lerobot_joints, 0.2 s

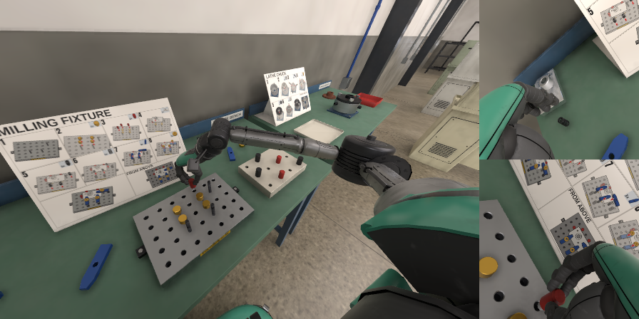R joints 72 47 -73 108 66 -59 15, 502 -70 74, -1 -1 -100, 71 71 -1, 11, tips 16 35 123, 24 60 125, 5 62 124, -10 42 56, -22 42 51. L joints 119 111 -102 130 72 -71 31, 385 424 177, 1 -1 -100, -98 -17 -1, 96, tips 15 12 123, 21 -106 124, 4 -106 125, -13 -107 122, -28 -104 102. Torso joints 273. Base. Head -26 35. Camera 120 -39 476, 67 -36 -65, -44 -90 4
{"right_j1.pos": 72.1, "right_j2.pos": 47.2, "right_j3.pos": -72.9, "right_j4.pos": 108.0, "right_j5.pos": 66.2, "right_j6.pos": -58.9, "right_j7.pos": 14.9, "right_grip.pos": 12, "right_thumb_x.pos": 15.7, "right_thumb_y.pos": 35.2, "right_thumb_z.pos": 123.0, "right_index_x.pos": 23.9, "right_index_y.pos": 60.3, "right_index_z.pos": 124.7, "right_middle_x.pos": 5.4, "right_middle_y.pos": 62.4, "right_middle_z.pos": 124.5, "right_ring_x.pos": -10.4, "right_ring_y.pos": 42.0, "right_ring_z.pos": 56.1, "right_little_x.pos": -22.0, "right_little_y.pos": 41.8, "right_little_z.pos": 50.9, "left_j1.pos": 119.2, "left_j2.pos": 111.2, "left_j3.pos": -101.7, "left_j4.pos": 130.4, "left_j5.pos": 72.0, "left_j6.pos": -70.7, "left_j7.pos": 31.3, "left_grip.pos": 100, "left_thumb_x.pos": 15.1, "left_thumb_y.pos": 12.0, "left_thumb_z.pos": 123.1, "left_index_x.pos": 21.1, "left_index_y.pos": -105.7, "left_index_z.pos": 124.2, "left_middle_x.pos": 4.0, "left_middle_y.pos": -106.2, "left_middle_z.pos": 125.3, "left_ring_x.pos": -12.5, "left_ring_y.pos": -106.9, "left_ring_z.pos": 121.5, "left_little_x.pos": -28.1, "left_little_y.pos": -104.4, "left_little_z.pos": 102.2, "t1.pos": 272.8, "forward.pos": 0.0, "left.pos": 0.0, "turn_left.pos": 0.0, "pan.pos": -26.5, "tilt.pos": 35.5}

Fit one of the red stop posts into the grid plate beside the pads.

{"right_j1.pos": 71.8, "right_j2.pos": 47.3, "right_j3.pos": -73.0, "right_j4.pos": 108.1, "right_j5.pos": 66.0, "right_j6.pos": -58.5, "right_j7.pos": 14.9, "right_grip.pos": 0, "right_thumb_x.pos": 16.7, "right_thumb_y.pos": 51.3, "right_thumb_z.pos": 116.9, "right_index_x.pos": 22.1, "right_index_y.pos": 52.4, "right_index_z.pos": 122.1, "right_middle_x.pos": 5.4, "right_middle_y.pos": 53.9, "right_middle_z.pos": 121.0, "right_ring_x.pos": -10.7, "right_ring_y.pos": 42.2, "right_ring_z.pos": 56.0, "right_little_x.pos": -21.2, "right_little_y.pos": 41.0, "right_little_z.pos": 51.3, "left_j1.pos": 119.2, "left_j2.pos": 111.3, "left_j3.pos": -101.8, "left_j4.pos": 130.3, "left_j5.pos": 72.0, "left_j6.pos": -70.7, "left_j7.pos": 31.2, "left_grip.pos": 100, "left_thumb_x.pos": 15.1, "left_thumb_y.pos": 12.0, "left_thumb_z.pos": 123.1, "left_index_x.pos": 21.1, "left_index_y.pos": -105.7, "left_index_z.pos": 124.2, "left_middle_x.pos": 4.0, "left_middle_y.pos": -106.2, "left_middle_z.pos": 125.3, "left_ring_x.pos": -12.5, "left_ring_y.pos": -106.9, "left_ring_z.pos": 121.5, "left_little_x.pos": -28.1, "left_little_y.pos": -104.4, "left_little_z.pos": 102.2, "t1.pos": 272.9, "forward.pos": 0.2, "left.pos": 0.0, "turn_left.pos": 0.0, "pan.pos": -26.4, "tilt.pos": 35.4}
